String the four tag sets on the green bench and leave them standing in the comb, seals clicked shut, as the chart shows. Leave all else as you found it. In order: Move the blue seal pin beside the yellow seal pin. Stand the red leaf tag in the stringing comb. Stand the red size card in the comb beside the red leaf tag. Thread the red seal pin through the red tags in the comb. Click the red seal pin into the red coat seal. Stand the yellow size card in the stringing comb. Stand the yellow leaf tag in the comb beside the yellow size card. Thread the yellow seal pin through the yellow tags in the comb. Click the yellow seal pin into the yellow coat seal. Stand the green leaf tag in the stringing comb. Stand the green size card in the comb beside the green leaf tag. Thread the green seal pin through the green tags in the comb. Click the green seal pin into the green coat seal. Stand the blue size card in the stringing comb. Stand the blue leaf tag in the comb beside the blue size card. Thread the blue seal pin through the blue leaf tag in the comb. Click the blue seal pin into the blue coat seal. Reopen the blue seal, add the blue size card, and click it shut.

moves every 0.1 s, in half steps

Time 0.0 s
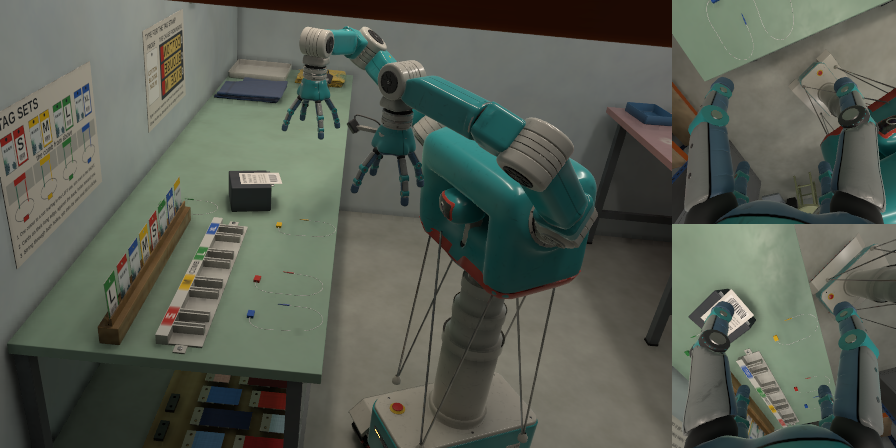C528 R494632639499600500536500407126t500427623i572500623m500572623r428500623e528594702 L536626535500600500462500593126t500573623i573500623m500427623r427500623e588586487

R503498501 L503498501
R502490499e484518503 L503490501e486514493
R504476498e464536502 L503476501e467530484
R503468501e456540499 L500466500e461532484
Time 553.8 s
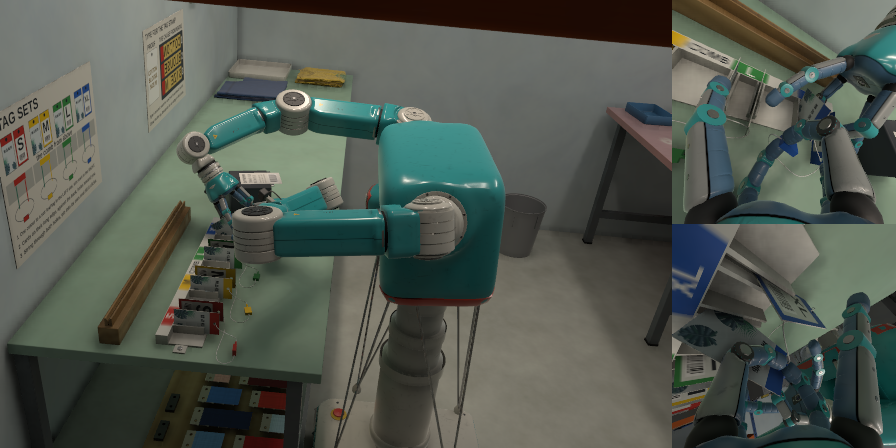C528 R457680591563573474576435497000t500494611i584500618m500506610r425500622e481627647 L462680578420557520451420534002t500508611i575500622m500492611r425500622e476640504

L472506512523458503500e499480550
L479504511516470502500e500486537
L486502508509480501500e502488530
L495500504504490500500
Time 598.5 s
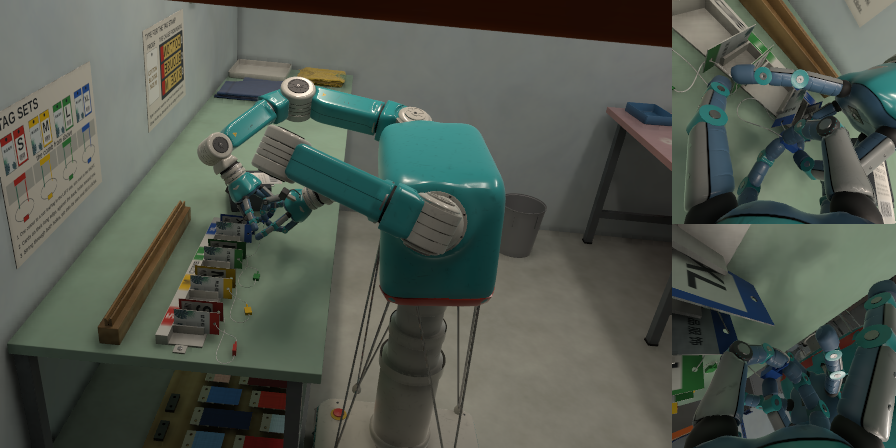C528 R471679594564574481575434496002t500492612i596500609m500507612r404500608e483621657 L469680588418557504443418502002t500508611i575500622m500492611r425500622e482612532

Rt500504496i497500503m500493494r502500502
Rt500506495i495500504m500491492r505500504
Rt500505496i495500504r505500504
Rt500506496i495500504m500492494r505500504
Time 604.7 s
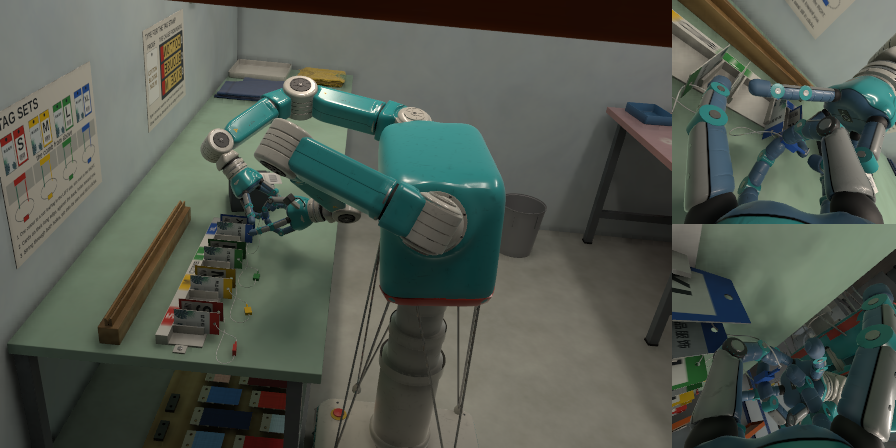C528 R472676595567567468567427488011t500488611i593500610m500513611r406500610e484622663 L469677586408534520466406507002t500508611i575500622m500492611r424500622e484610534

R498496486r497500497
R498498486i501500500r497500497
R501498491i502500499
hold
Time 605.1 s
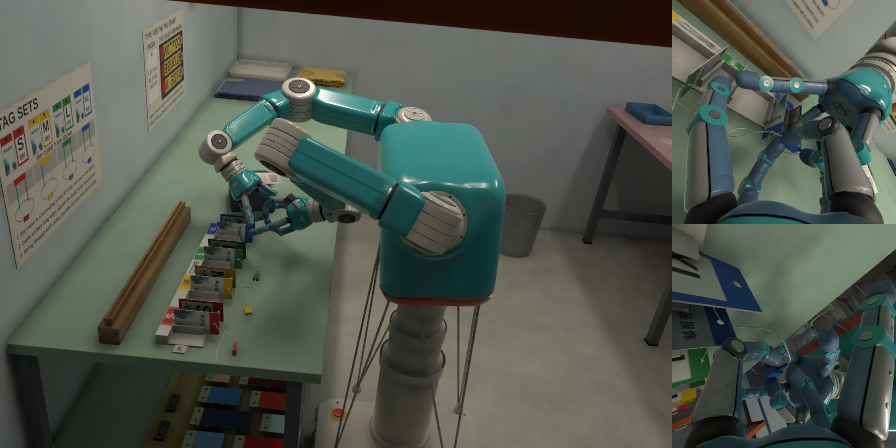C528 R472676592567567468567427488012t500488611i595500609m500513611r407500611e483623661 L469676586408534520466406507002t500508611i575500622m500492611r424500622e484610534

hold
R503498497
R504498494
hold
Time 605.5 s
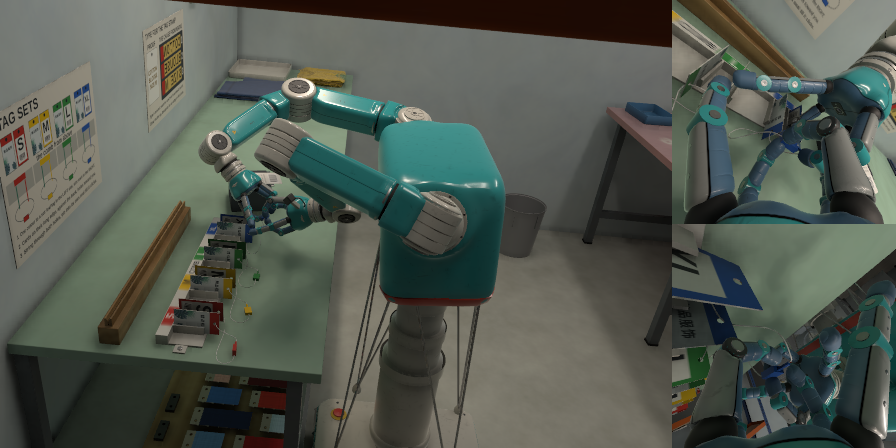C528 R472676591567567468567427488012t500488611i595500609m500513611r407500612e483623660 L469677586408534520466406507002t500508611i575500622m500492611r424500622e484610534

hold
Rt500504500m500496500
Rt500505500m500495500
Rt500505500m500495500
Rt500505500m500495500
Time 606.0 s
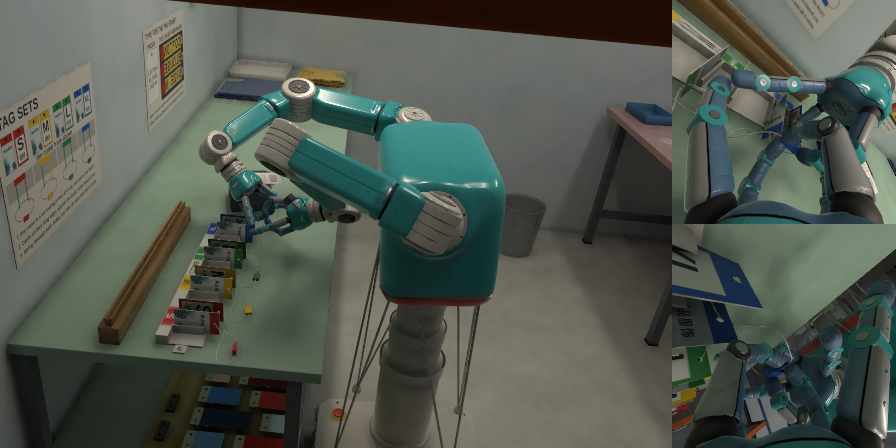C528 R472676591567567468567427488004t500492611i595500609m500509611r407500612e483623660 L469677586408534520466406507002t500508611i575500622m500492611r424500622e484610534

Rm500495500
Rt500501499m500498498
Rt500503497i499500501m500495495r498500498
Rt500505495i496500503m500492493r501500501
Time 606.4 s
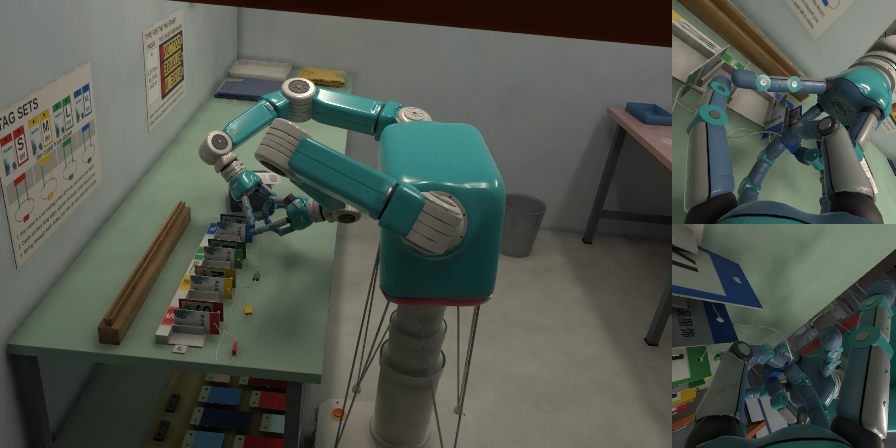C528 R472676591567567468567427488001t500493612i595500609m500508611r408500612e483623660 L469677586408534520466406507002t500508611i575500622m500492611r424500622e484610534

Ri493500505m500493495r504500503
Rr505500503 L502498499
Ri495500504r505500503
Ri494500504r506500504
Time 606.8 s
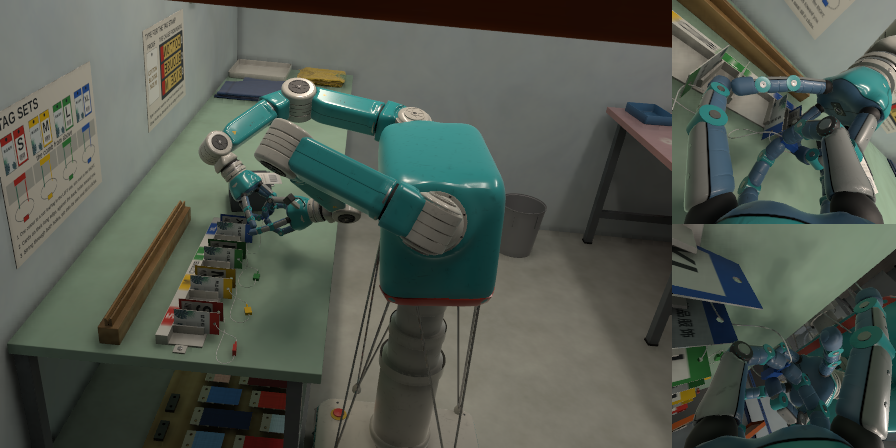C528 R472676591567567468567427488000t500493611i589500614m500507610r413500616e483623660 L469677586408534520466406507002t500508611i575500622m500492611r424500622e484610534

Rr506500503
Ri494500504r506500503
Ri494500503r505500503
Ri494500503r506500503
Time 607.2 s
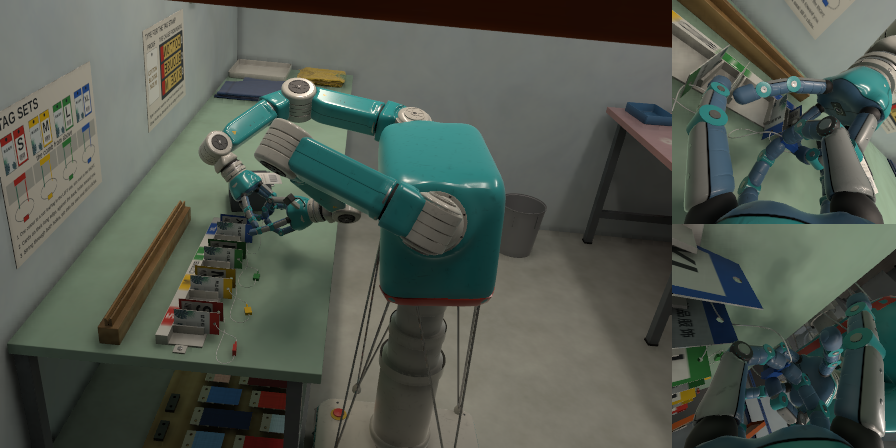C528 R472676591567567468567427488000t500493611i583500618m500507610r419500619e483623660 L469677586408534520466406507002t500508611i575500622m500492611r424500622e484610534

hold
Ri496500502
Rt500509494i499500500m500488492r499500499 Lt500488490i502500499m500517486r499500499
Rt500514488i501500499m500481484r497500499 Lt500484485m500522478
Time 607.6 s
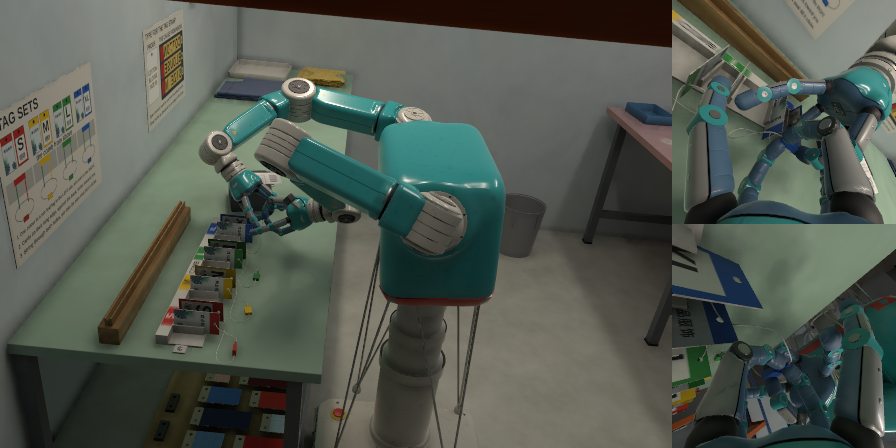C528 R472676591567567468567427488000t500494611i577500621m500507610r424500622e483623660 L469677586408534520466406507002t500508611i575500622m500492611r424500622e484610534

Rt500516485i501500500m500478479r498500499 Li501500500m500523477
Ri500500501r501500500 Lt500483485
Rt500516485i498500501r502500501 Li499500500r501500501
Rt500516484i498500501m500479480r502500501 Lm500524477
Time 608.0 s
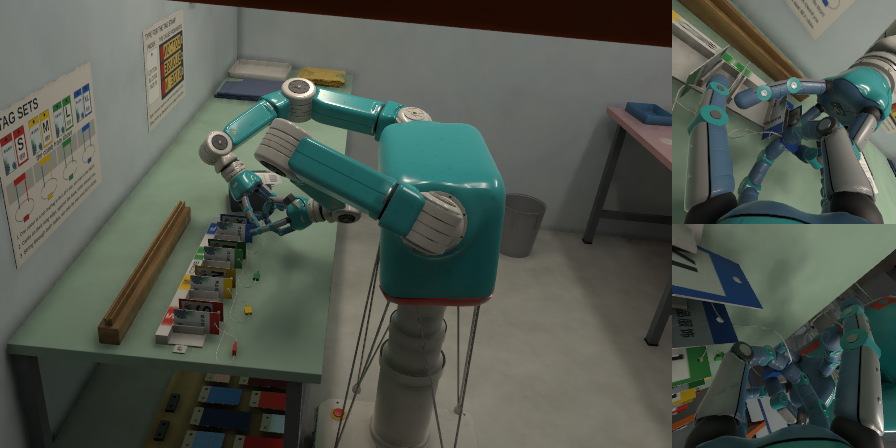C528 R472676591567567468567427488000t500495611i577500622m500505609r423500621e483623660 L469677586408534520466406507002t500507611i576500622m500492611r424500621e484610534

hold
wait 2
R501496502 L501498497
R502496504 L500498496
L500498496
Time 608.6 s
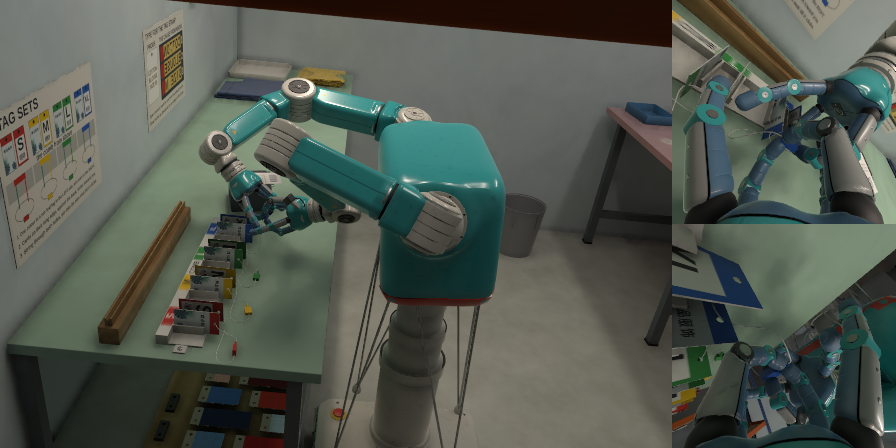C528 R472676591567567468567427488000t500495611i577500622m500505609r424500622e483623660 L469676586408534520466406507002t500507611i576500621m500492611r425500622e484610533

R502496506 L500498494
L501498493
R503498507 L501498493
R503498507 L500498494
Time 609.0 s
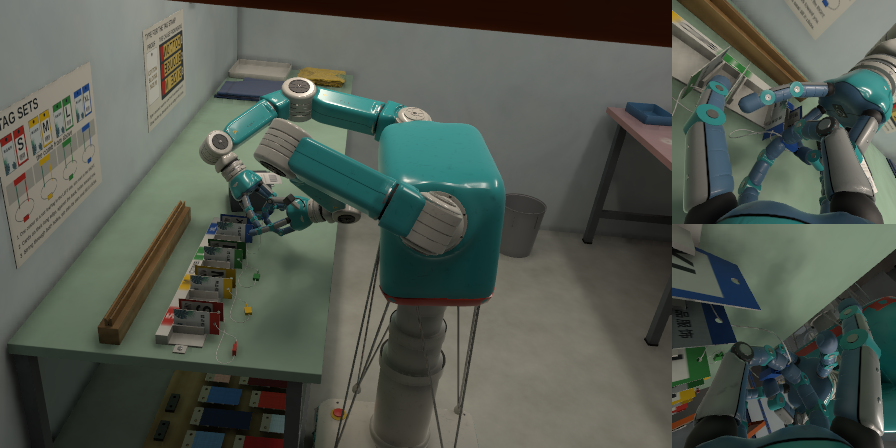C528 R472676592567567468567427488000t500495611i577500622m500505609r424500622e484623661 L469676585408534520466406507002t500507611i576500621m500492611r425500622e484610533

R501498508i499500500m500479481 L499498492
R502496506
R503496503 L501498497
R502496504 L500498496
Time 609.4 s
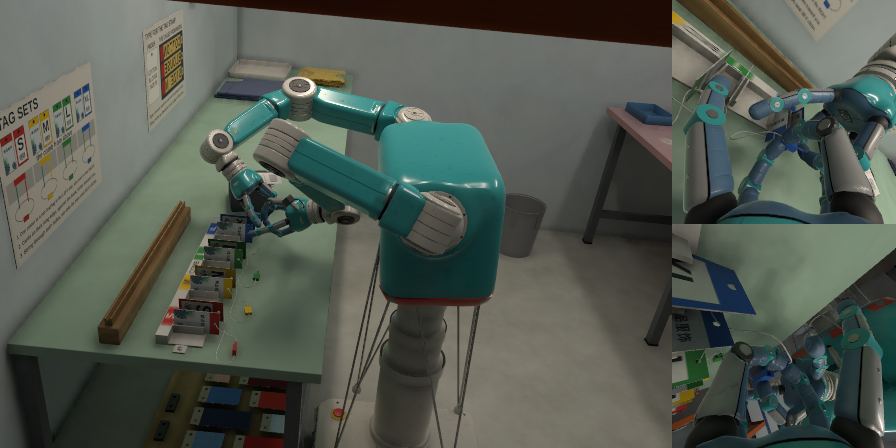C528 R473676593567567468567427488000t500495610i575500622m500505609r424500622e484622662 L468677584408534520466406507002t500507611i576500621m500492611r425500622e483609532

R502498504 L502498495
R502498504 L502496495
R503498503 L501496497
hold
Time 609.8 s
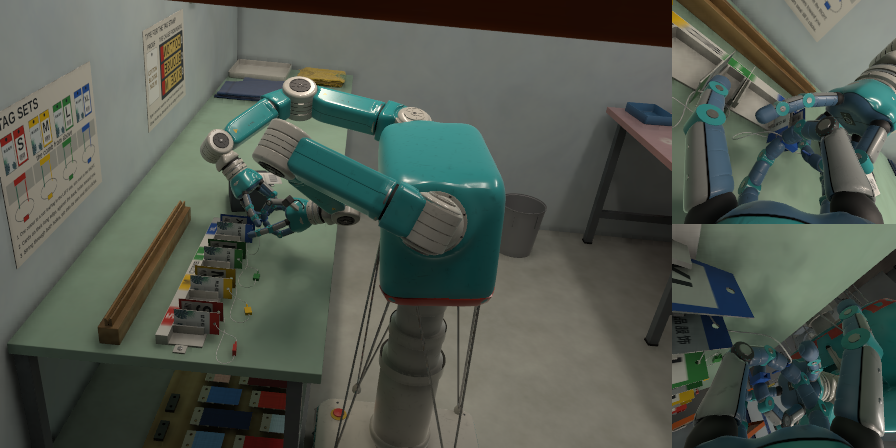C528 R473676593567567468567427488000t500495610i576500622m500505610r424500622e484622662 L468677583408534520466406507002t500507611i576500621m500492611r425500622e483609532

hold
hold
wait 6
R499492509 L504500494
R498488516 L508502488499500498500
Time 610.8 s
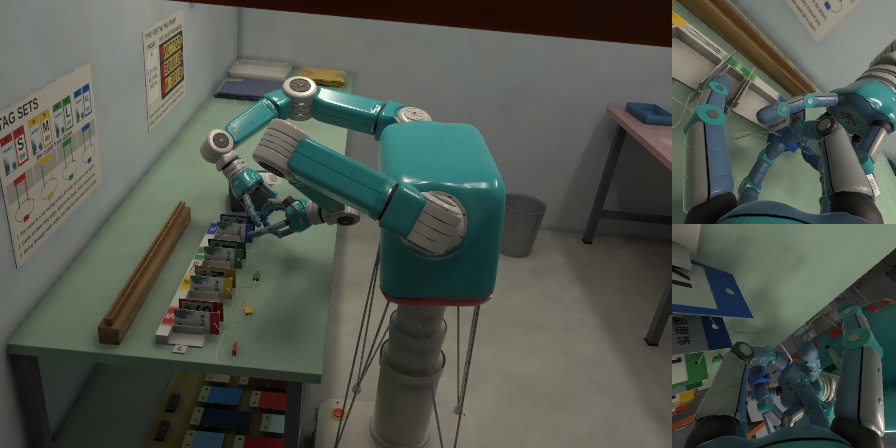C528 R472676594567567468567427488000t500495610i576500622m500505610r424500622e484622663 L469677583408534520466406507002t500507611i576500621m500492611r425500622e483610531

R499488522501496508500 L509508485491498493500
R498490527501492519500t500516483m500479482 L507516486480496484500e500494496
R501494528503490527500 L506520489476496480500e500490494
R502500525503488533500t500516486m500478478 L506518489475494478500e500492494
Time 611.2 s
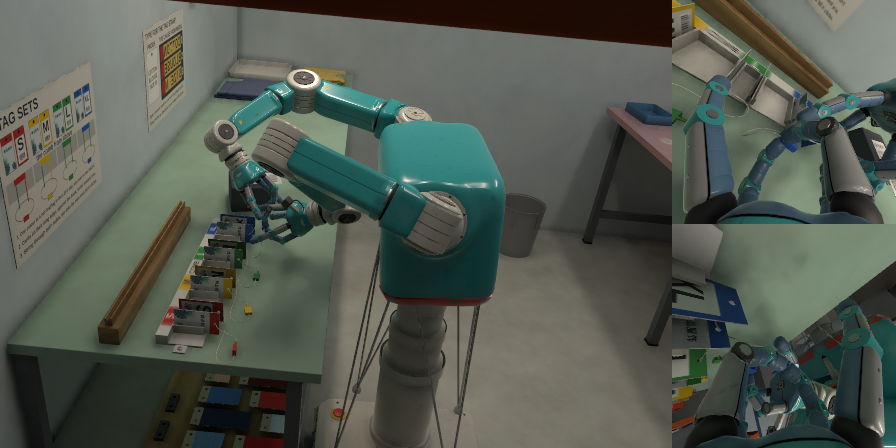C528 R472674599561573471574434490000t500495610i576500622m500506610r424500622e486618668 L470680580411544515458410515002t500507611i576500621m500492612r425500622e483609530

R503500523503486533500m500477476 L505516491479494481500e502494499
R503502523503486533500 L502512495484496487500e500498500
R501502519501488534500m500475474 L502504499492498492500
R501504517502488536500 L502498499498500496500
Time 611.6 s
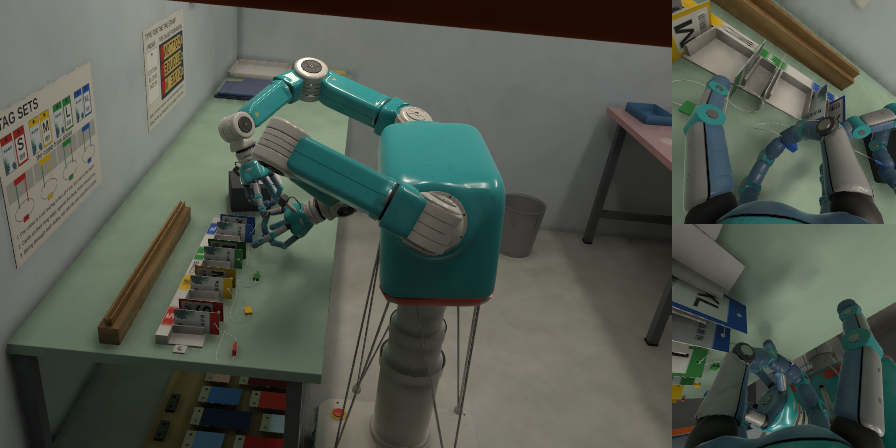C528 R471676605540589478591458498000t500497608i576500622m500507612r424500622e490611674 L470684578417556504447419526002t500507611i576500621m500492612r425500622e483608530

R502508514502486536500 L502498499
R500508511501486534500
R499510509501488532500
R500512506500488535500
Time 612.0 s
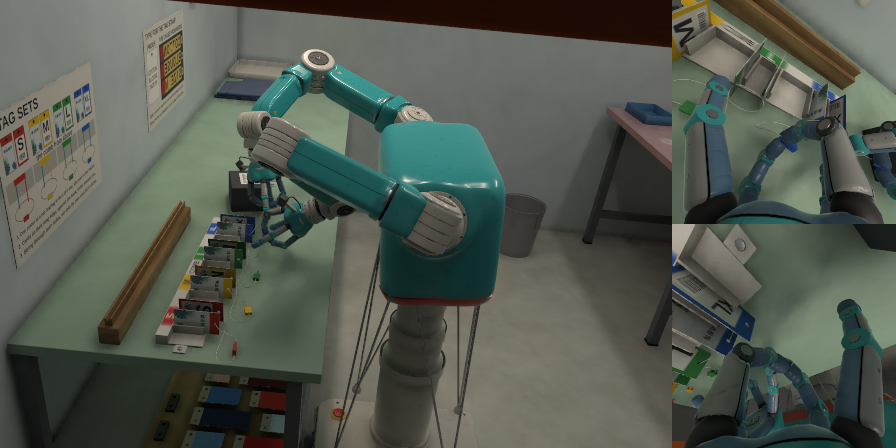C528 R471679607518597482598484507000t500497608i576500622m500507612r424500622e494606678 L470684578418557505446420526002t500507611i576500621m500492612r425500622e483608530

R499512503500488535500
R499512503500488535500
R497514503500488535500e511482506
R497516503500488535500e509486505
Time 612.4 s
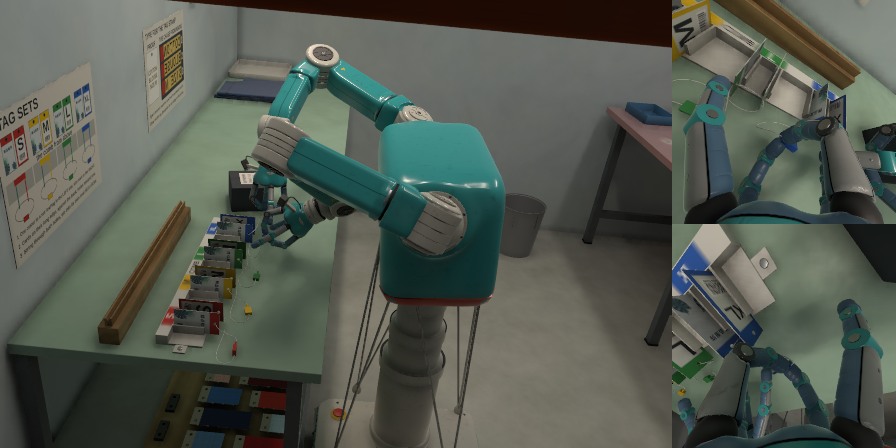C528 R469682608493598482598510517000t500497608i576500622m500507612r424500622e497603680 L470684578418557505446420526002t500507611i576500621m500492612r425500622e483608530

R494516500500488535500
R489516500501488534500
R484514498502490532500
R481514497503492527500
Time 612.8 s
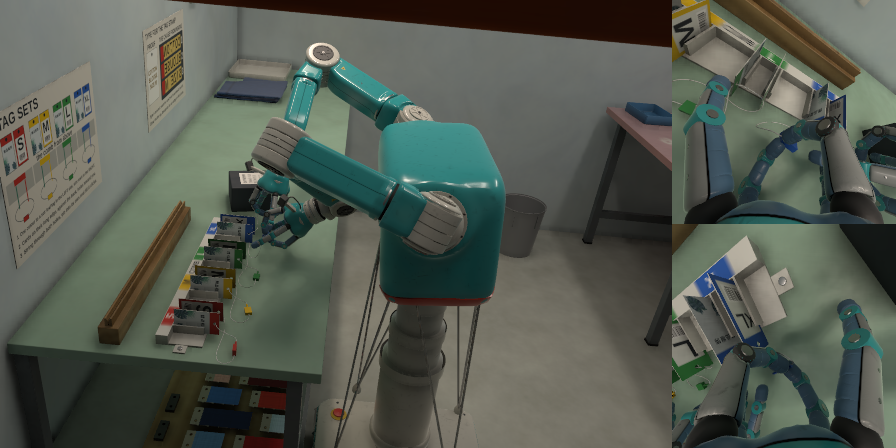C528 R467686608472594481592532525000t500497608i576500622m500507612r424500622e497603681 L470684578418556505446420526002t500507611i576500621m500492612r425500622e483608530

R479512496504492524500
R476512495503494523500
R481508495501496519500
R488506498501496513500
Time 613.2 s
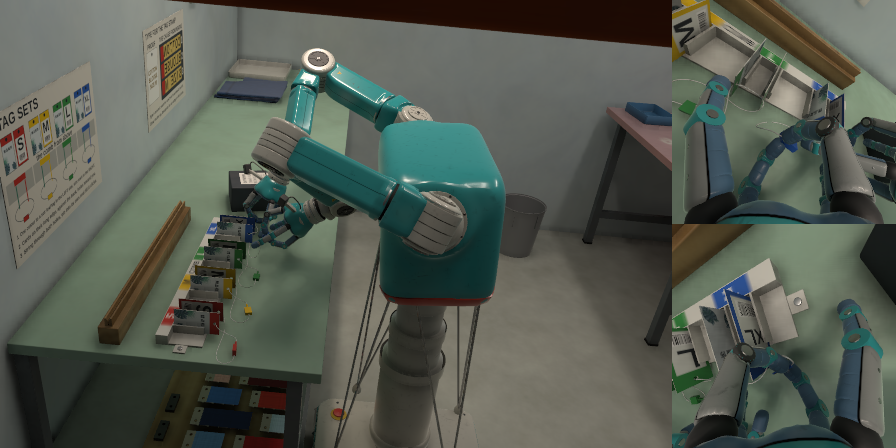C528 R461689607457588481583547530000t500497608i576500622m500507612r424500622e494607679 L470684578418557505446420526002t500507611i576500621m500492612r425500622e483608530

R496502500500498506500
hold
Lt500484484m500524475
hold
hold
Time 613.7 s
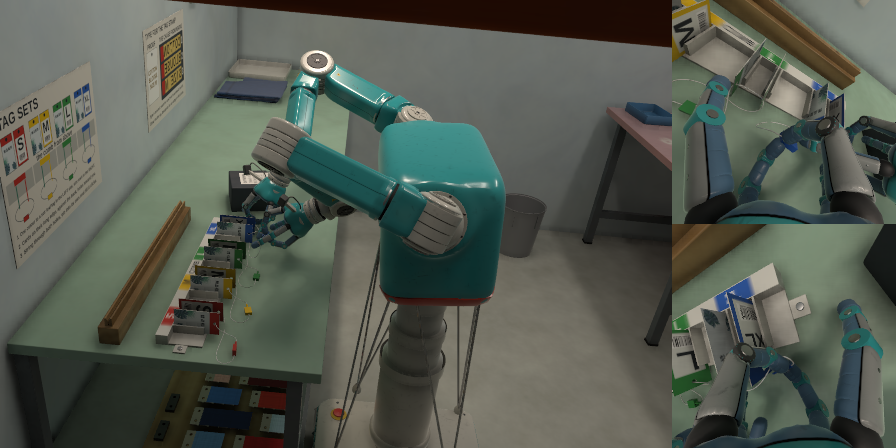C528 R460690607453586481581550531000t500497608i576500622m500507612r424500622e494608679 L470684578418556505446420526002t500507611i576500621m500492611r425500622e483608530

hold
hold
hold
hold
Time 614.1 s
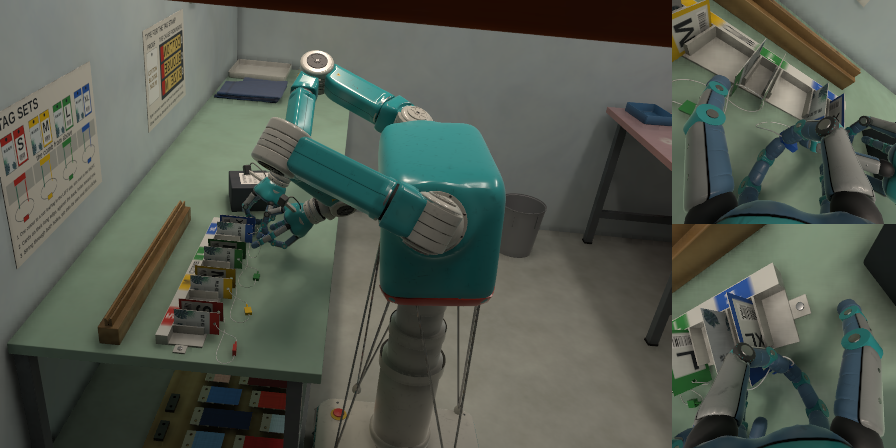C528 R460690607453586481581550531000t500497608i576500622m500507612r424500622e494608679 L470684578418556505446420526002t500507611i576500621m500492611r425500622e483608530

hold
hold
hold
hold
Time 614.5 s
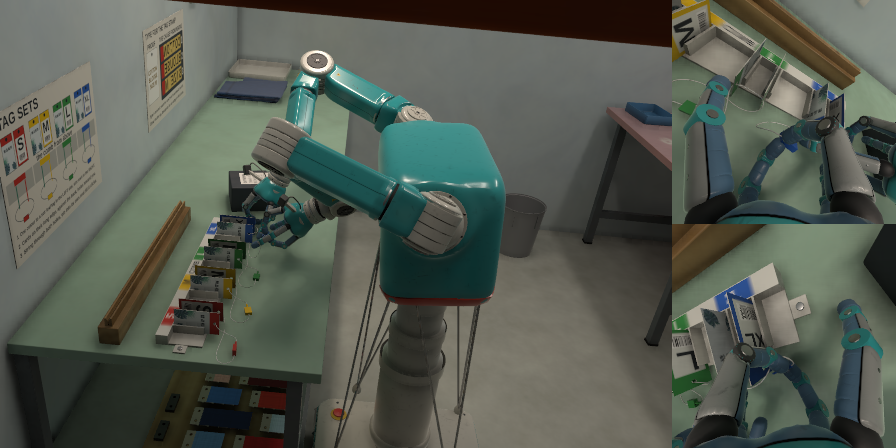C528 R460690607453586481581550531000t500497608i576500622m500507612r424500622e494608679 L470684578418556505446420526002t500507611i576500621m500492611r425500622e483608530

hold
hold
hold
hold
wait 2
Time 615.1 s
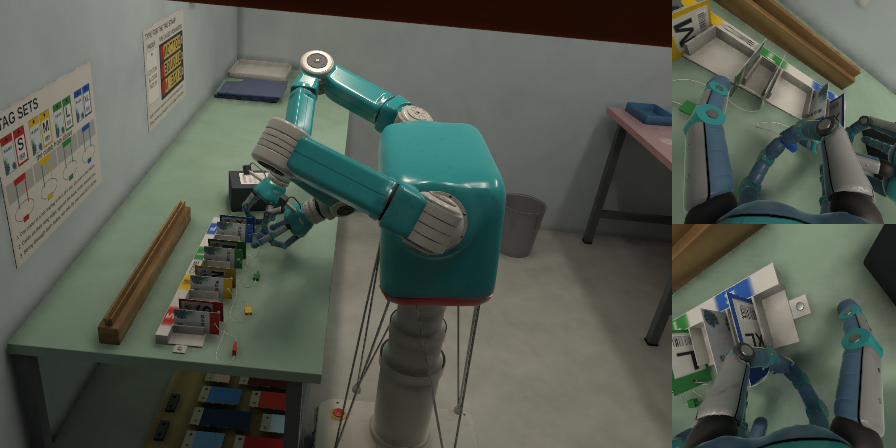C528 R460690607453586481581550531000t500497608i576500622m500507612r424500622e494608679 L470684578418556505446420526002t500507611i576500621m500492611r425500622e483608530

hold
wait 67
R499498498
R497498497
R492498497
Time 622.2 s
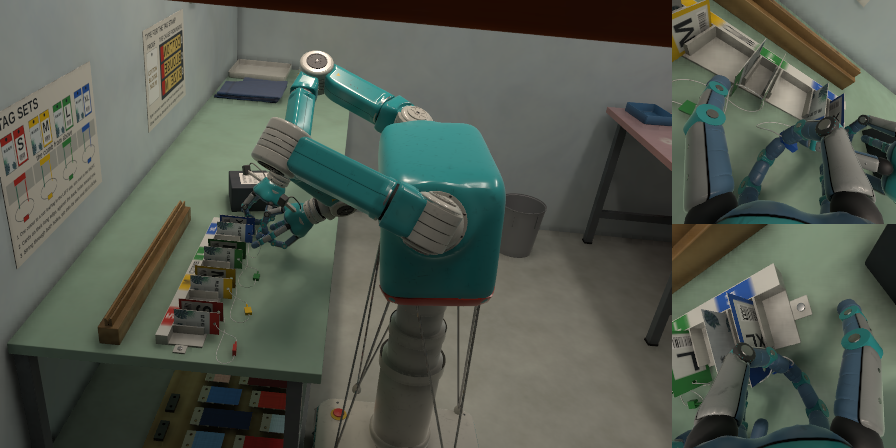C528 R459690607453586481581550531000t500497608i576500622m500507612r424500622e494608679 L470684578418556505446420526002t500507611i576500621m500492611r425500622e483608530

R491498495
R493498494
R498500494503500501500
R500500496500502500500e496498491
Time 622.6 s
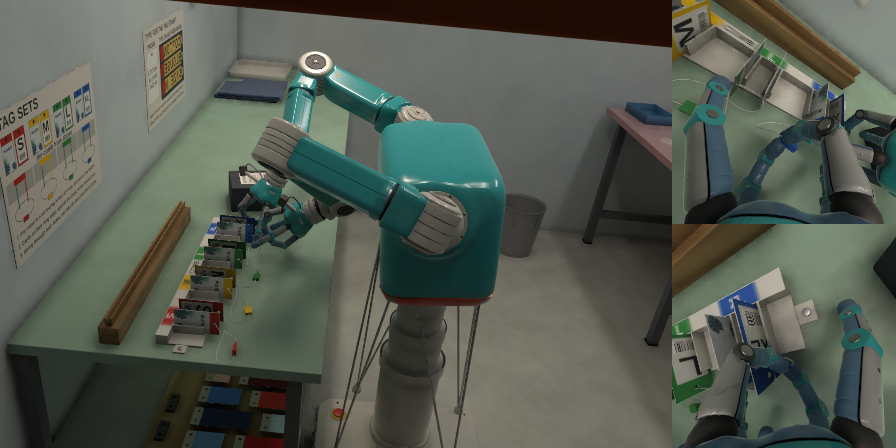C528 R458690606453587482581550531000t500497608i576500622m500507612r424500622e493609677 L470684578418556505446420526002t500507611i576500621m500492611r425500622e483608530

R501500493497504499500
R505498491496508500500
R506498493495510498500
R506500493495510498500
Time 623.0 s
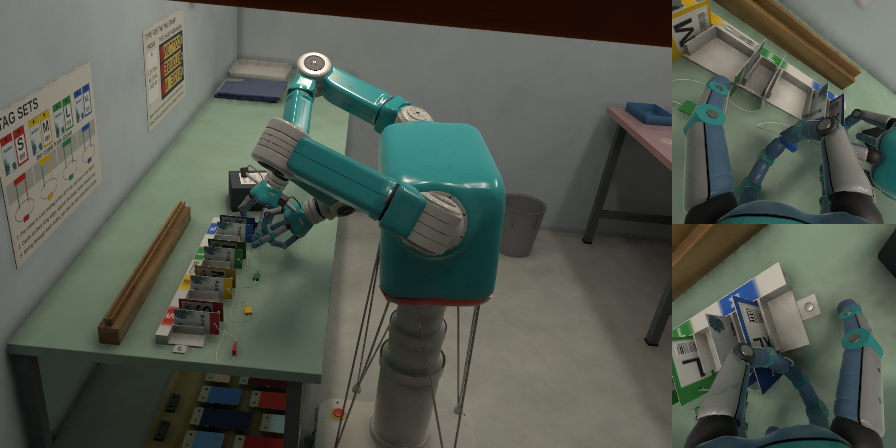C528 R458691604453587482583550525000t500497608i576500622m500507612r424500622e492609676 L470684578418556505446420526002t500507611i576500621m500492611r425500622e483608530

R504500494495510498500
hold
R502496499498502501500
R502496499
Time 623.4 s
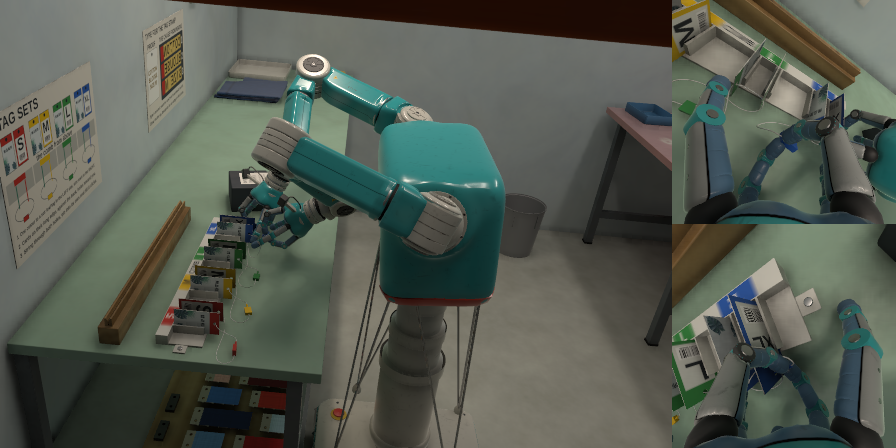C528 R459691603453586481584550520000t500497608i576500622m500507612r424500622e492610676 L470684578418556505446420526002t500507611i576500621m500492611r425500622e483608530

hold
hold
R504498498500502500500
R508498499502504499500
R511496500502504499500
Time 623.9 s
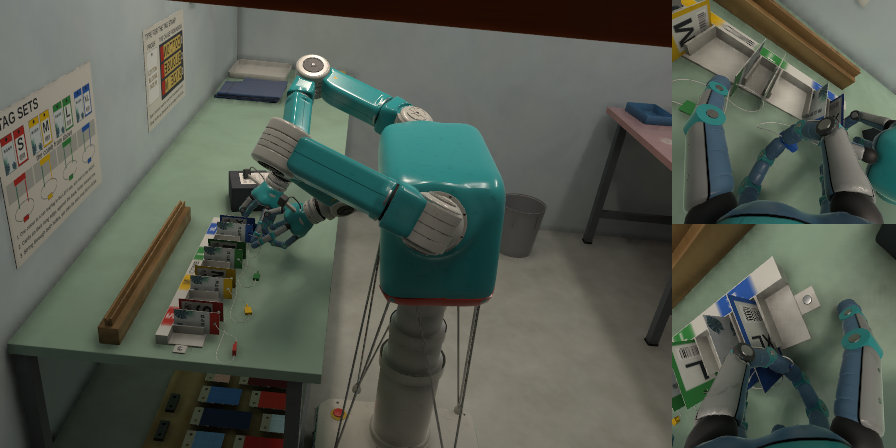C528 R459691603453587482585550519000t500497608i576500622m500507612r424500622e491610676 L470684578418556505446420526002t500507611i576500621m500492611r425500622e483608530

R513496499502504499500
R513496499502504499500
R513496499500504500500
R511498500500504500500
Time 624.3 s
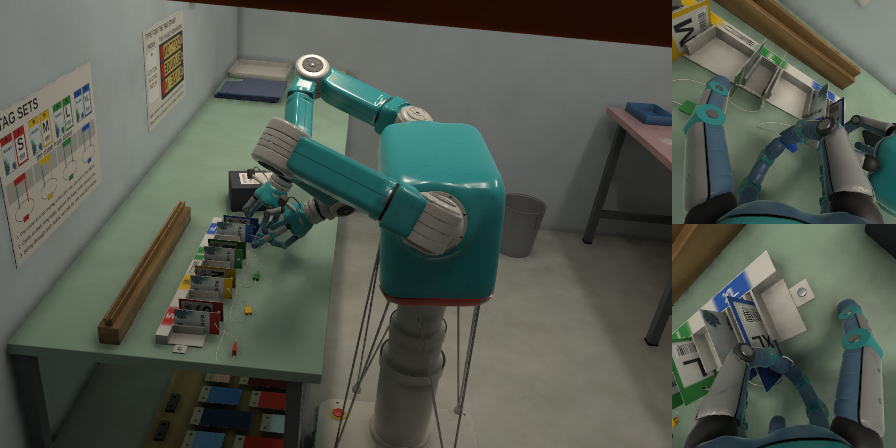C528 R461691603453587485586549517000t500497608i576500622m500507612r424500622e491610675 L470684578418556505446420526002t500507611i576500621m500492611r425500622e483608530

R508498499500504500500
R504498498499508498500
R499498498499510498500
R499498498497512499500e496500491
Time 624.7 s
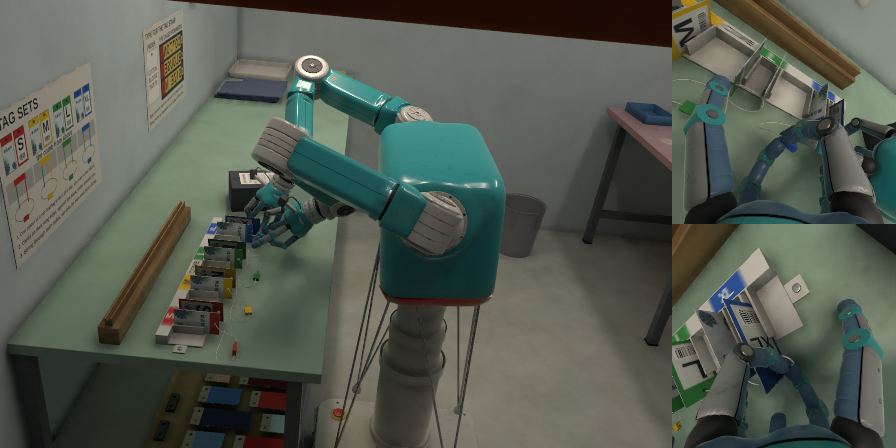C528 R462691603453587486587548513000t500497608i576500622m500507612r424500622e490611674 L470684578418556505446420526002t500507611i576500621m500492611r425500622e483608530

R502498495497512499500
R502498495497512499500
R502498495495512498500
R502498495496508500500
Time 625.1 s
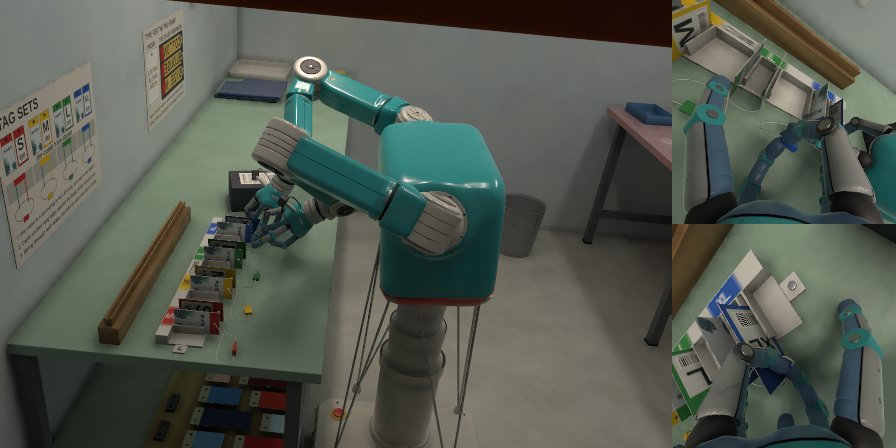C528 R462691602453588489588547502000t500497608i576500622m500507612r424500622e490611672 L470684578418556505446420526002t500507611i576500621m500492611r425500622e483608530

R502498499501498502500
hold
hold
hold
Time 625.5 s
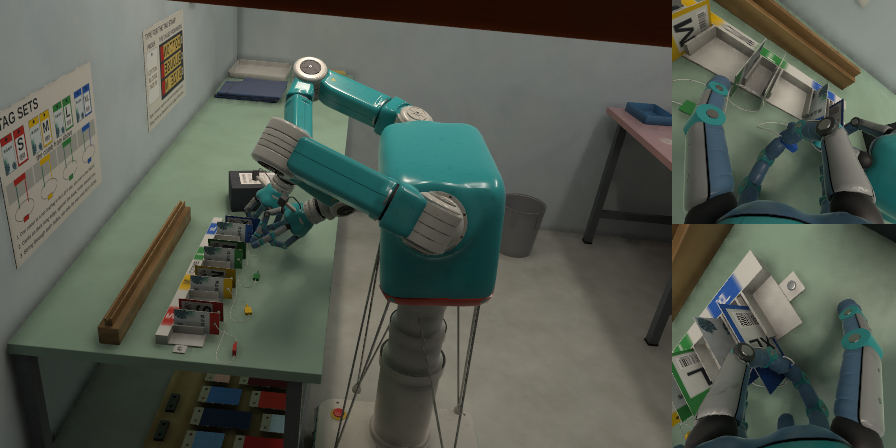C528 R462691602453587489588548503000t500497608i576500622m500507612r424500622e490611672 L470684578418556505446420526002t500507611i576500621m500492611r425500622e483608530

hold
hold
R502496499t500513490m500476475
Rt500510492i499500500m500479480r501500500
Rt500509494m500481483
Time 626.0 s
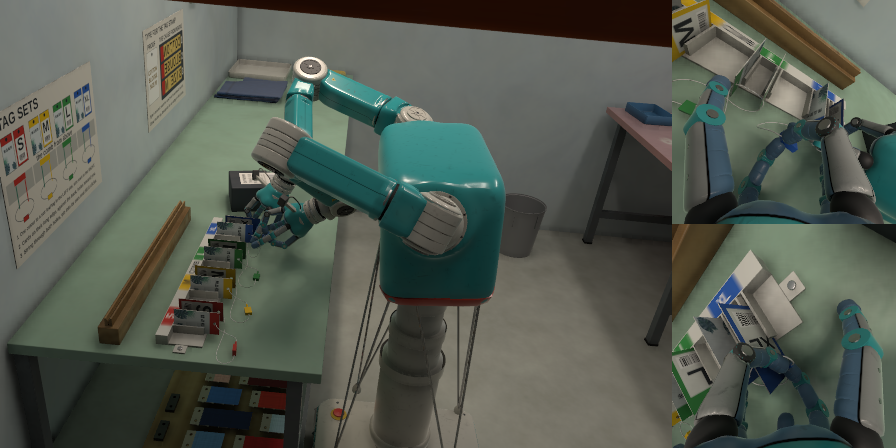C528 R462691602453587489588548503000t500497608i575500622m500507612r424500622e490611672 L470684578418556505446420526002t500507611i576500621m500492611r425500622e483608530

R499496498t500508495m500483485
Rt500507495m500484486
R500498500t500507496i501500500m500485487
R500500500t500506496m500485488
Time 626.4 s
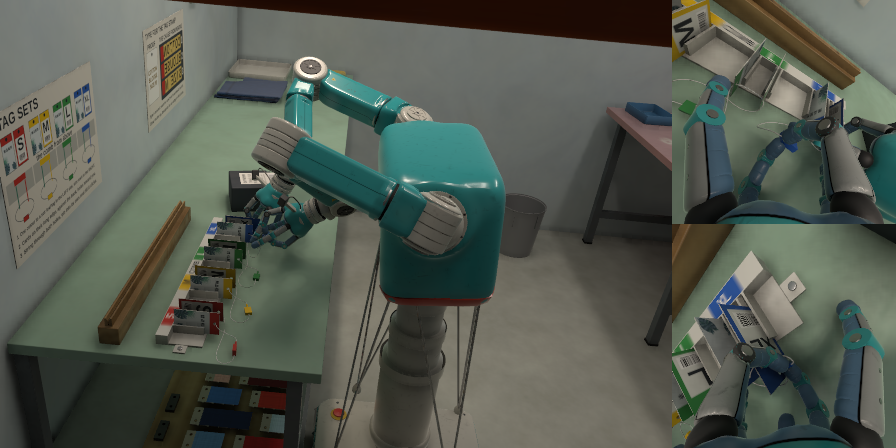C528 R462691602453587489588548503000t500497609i575500622m500507613r425500622e490611672 L470684578418556505446420526002t500507611i576500621m500492611r425500622e483608530

Rm500486488
R502500499t500506496m500486489
R504500498
hold
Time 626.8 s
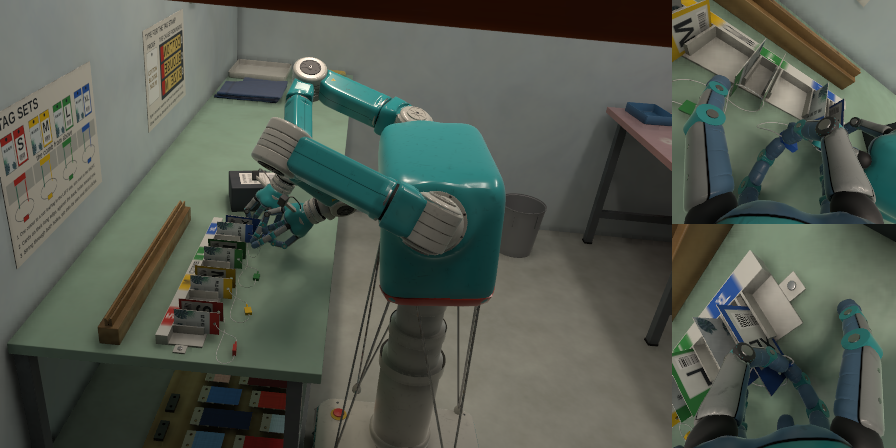C528 R462691602453587489588548503000t500497609i576500622m500507613r425500622e490611672 L470684578418556505446420526002t500507611i576500621m500492611r425500622e483608530

R504496498
hold
R502494499m500487489
hold
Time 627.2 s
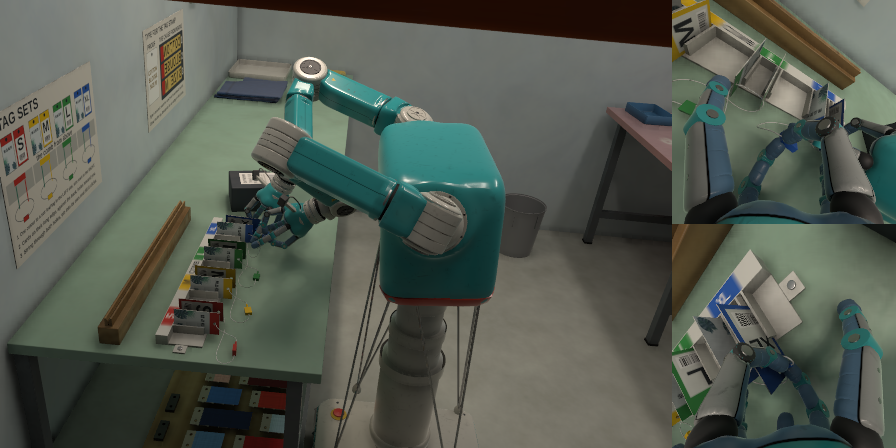C528 R463691602453587489588548503000t500497609i576500622m500508613r425500622e490611672 L470684578418556505446420526002t500507611i576500621m500492611r425500622e483608530

hold
R499498498
R498498496
R500498496
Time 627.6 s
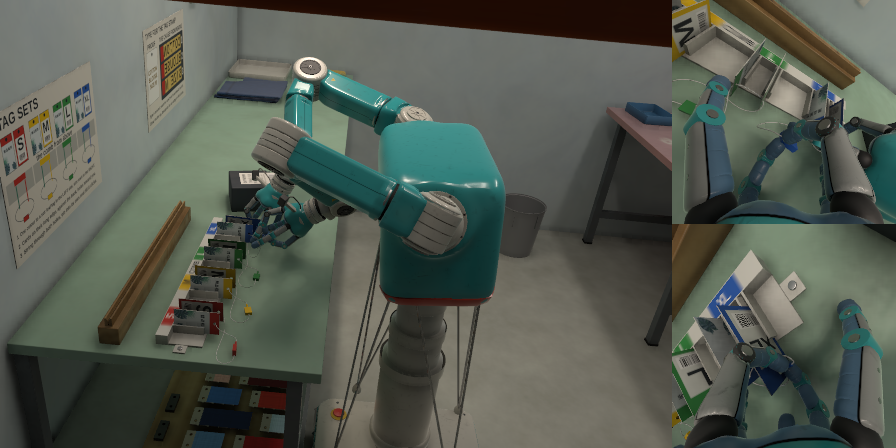C528 R462691602453587489588548503000t500497609i576500622m500508613r425500622e490611672 L470684578418556505446420526002t500507611i576500621m500492611r425500622e483608530

hold
hold
hold
hold
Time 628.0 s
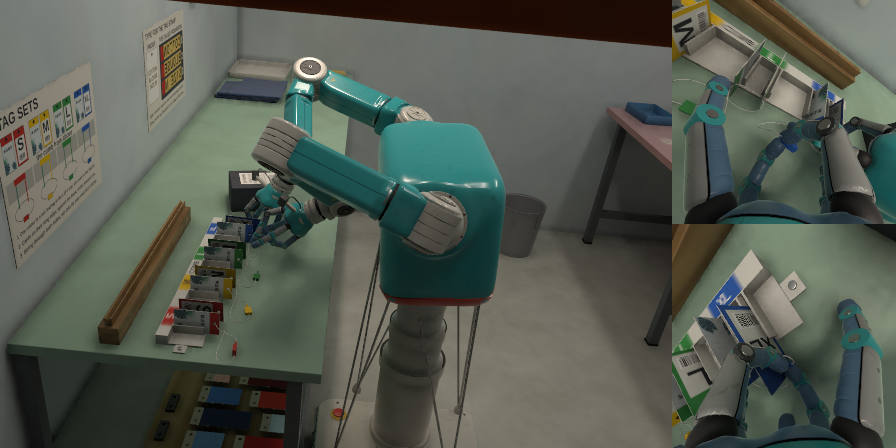C528 R462691602453587489588548503000t500497609i576500622m500508613r425500622e489611672 L470684578418556505446420526002t500507611i576500621m500492611r425500622e483608530

hold
hold
hold
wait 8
R502498499
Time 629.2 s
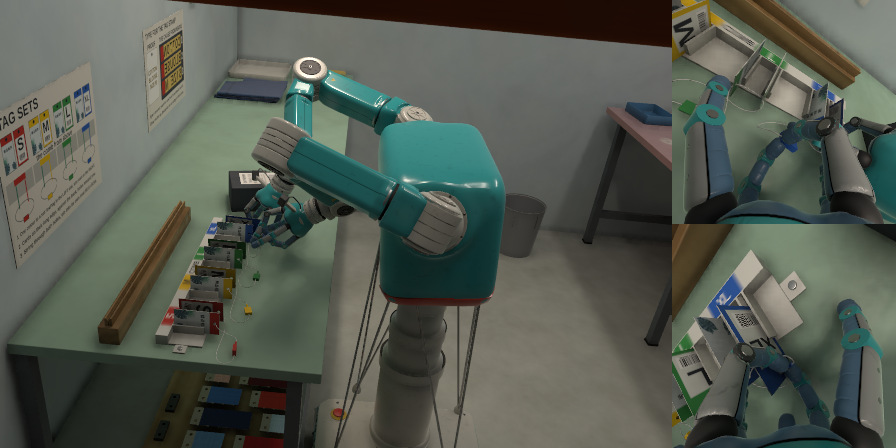C528 R462691602453587489588548503000t500497609i576500622m500508613r425500622e490611672 L470684578418556505446420526002t500507611i576500621m500492611r425500622e483608530

R503498503
hold
R503496501
hold
